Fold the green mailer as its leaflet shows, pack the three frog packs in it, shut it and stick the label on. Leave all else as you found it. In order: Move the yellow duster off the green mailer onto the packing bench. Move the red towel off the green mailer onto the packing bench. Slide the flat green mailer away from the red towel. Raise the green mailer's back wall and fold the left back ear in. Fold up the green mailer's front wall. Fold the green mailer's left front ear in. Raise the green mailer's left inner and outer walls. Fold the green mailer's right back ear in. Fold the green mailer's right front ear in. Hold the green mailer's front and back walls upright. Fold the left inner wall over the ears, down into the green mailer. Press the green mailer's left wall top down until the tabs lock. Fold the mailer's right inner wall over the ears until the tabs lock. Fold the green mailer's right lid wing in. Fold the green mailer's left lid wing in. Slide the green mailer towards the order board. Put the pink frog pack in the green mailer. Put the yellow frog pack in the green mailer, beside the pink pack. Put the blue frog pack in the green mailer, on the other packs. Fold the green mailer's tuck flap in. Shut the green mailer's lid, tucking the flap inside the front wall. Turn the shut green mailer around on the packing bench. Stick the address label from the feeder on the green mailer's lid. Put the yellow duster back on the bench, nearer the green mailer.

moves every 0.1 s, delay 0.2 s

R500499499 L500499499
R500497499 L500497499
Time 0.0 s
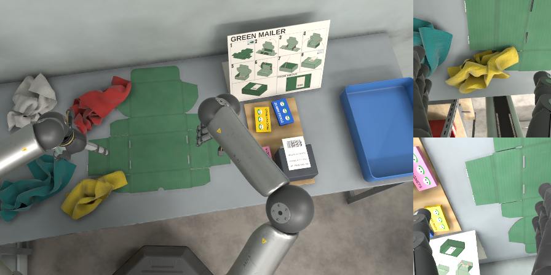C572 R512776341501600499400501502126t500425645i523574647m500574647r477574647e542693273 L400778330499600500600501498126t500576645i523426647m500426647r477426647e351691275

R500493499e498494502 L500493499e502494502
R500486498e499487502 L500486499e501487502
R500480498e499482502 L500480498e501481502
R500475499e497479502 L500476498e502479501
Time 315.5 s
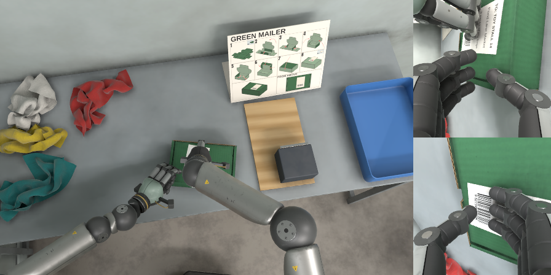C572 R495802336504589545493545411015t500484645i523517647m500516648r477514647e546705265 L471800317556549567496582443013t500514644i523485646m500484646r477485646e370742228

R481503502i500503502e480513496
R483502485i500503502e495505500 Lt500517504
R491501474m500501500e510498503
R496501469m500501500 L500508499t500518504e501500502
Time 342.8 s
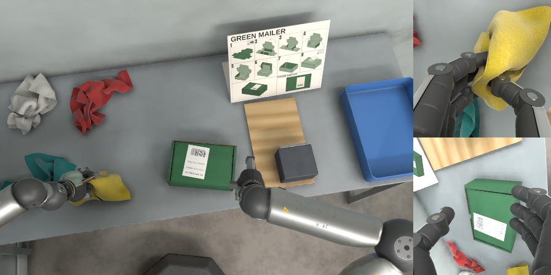C572 R530771309504589545493546411070t500456645i523543647m500543647r477543647e593681255 L401795309508593536537531412000t500509644i523502644m500491648r477501644e336713245

L480522478495497501500e494498486
L486520483
L492518490499499500500
L495516493
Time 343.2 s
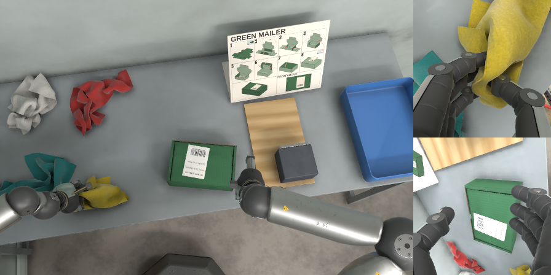C572 R530771309504589545493546411070t500456645i523543647m500543647r477543647e593681255 L393804301506595529540525412000t500509644i523502644m500491648r477501644e333714238

L495516494
L495516494
L495515493
L497509495
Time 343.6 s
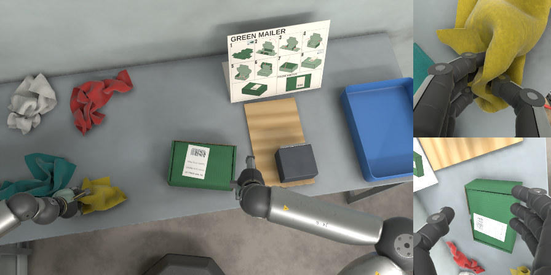C572 R530772309504589545493545411070t500456645i523543647m500543647r477543647e592681256 L390813298506596528541524412000t500509644i523502644m500491648r477501644e332715235

L499502498
hold
hold
hold
Lt500489495
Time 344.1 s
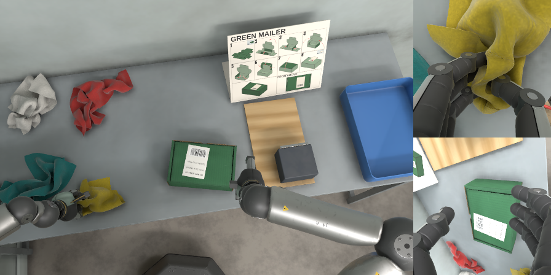C572 R530772309504589545493545411070t500456645i523543647m500543647r477543647e592681256 L389817296506596529541524412000t500509644i523502644m500491648r477501644e332715233

Lt500496498i500493502m500505497r500495501
Lt500509500i500482503m500492498r500482502
Lt500517501i500474503m500485499r500477502
Lt500519501i500477501m500483499
Li500486500m500488500r500487501
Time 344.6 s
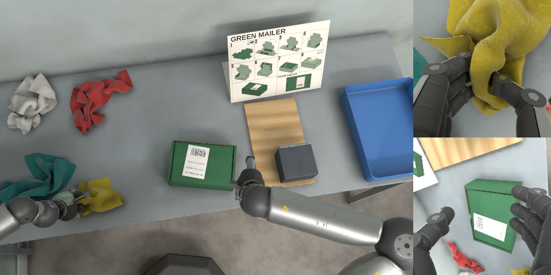C572 R530772309504589545493545411070t500456645i523543647m500543647r477543647e592681256 L389817296506596529541524412006t500512644i523492646m500488647r477491646e332715233

Lt500506500m500495500
Li500498500r500496500
L500497499t500501500i500499500m500499500r500497500
L500486497t500504500i500496500m500496500r500495500
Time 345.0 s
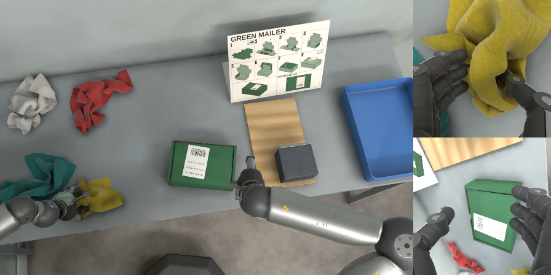C572 R530772309504589545493545411070t500456645i523543647m500543647r477543647e592681256 L389817297506596529541524412035t500527645i523474647m500474647r477475647e332715233

L499474495t500507500i500493500m500493500r500493500
L498468493
L497466493t500501500i500499500m500499500r500500499
L495466492503504501500t500502500i500498500m500498500r500498500
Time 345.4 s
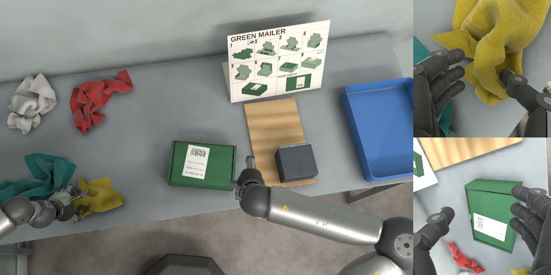C572 R530772309504589545493545411070t500456645i523543647m500543647r477543647e592681256 L388810295506596529541524412044t500532645i523469647m500470647r477470647e331714231

L492466490505507501500t500505500i500495500m500495500r500495500
L490466488506508501500t500509500i500492500m500491500r500491500
L489466488506508501500t500511500i500490500m500490500r500490500
L490465489506508501500t500508500
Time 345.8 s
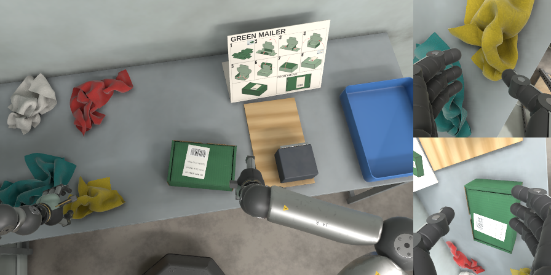C572 R530772309504589545493545411070t500456645i523543647m500543647r477543647e592681256 L385795292507594533535529411052t500535645i523466647m500466647r477466647e329710220

L491467490506507500500e501499462
L502498497500501500500r500498500
hold
hold
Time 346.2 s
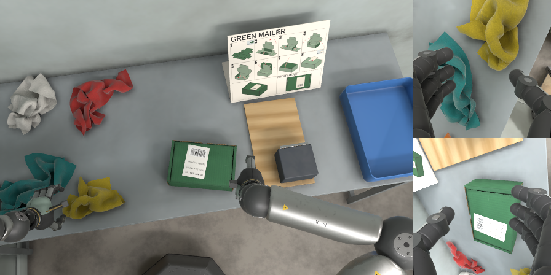C572 R530772309504589545493545411070t500456645i523543647m500543647r477543647e593681256 L383789290508593537530533410068t500544645i523457647m500458647r477458647e328708210

hold
hold
L507491515502501501500
L512484531503502502500
L514482538503503502500
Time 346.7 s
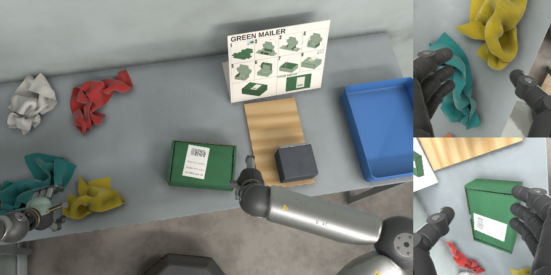C572 R530772309504589545493545411070t500456645i523543647m500543647r477543647e593681255 L383788290509593537529533410069t500544645i523457647m500457647r477457647e328708209

L514483539503503502500
L513483538504503502500
L512483534504503502500
L508488520
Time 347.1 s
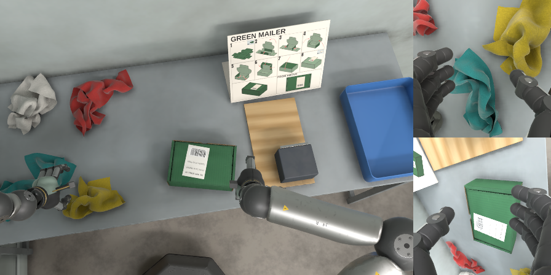C572 R530772309504589545493545411070t500456645i523543647m500543647r477543647e592681256 L388781305508591540524537411069t500544645i523457647m500457647r477457647e330709226

L504495506501501500500
hold
hold
hold
